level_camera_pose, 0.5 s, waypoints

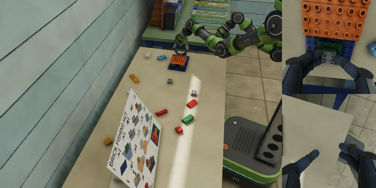R 501 861 1374, 0 100 0, 100 0 6, 45, tips 0 -31 145, 12 31 146, -12 31 146. L 255 944 1464, 3 100 -2, -96 4 28, 26, tips 0 20 144, 12 -22 146, -12 -23 146. Base. Camera 1724, -3 67 74, 100 4 0
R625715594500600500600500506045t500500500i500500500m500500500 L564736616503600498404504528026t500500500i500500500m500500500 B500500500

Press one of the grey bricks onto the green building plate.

Rt500501500i500499500 L564736616503600498404504528011t500479491i500519493m500518494
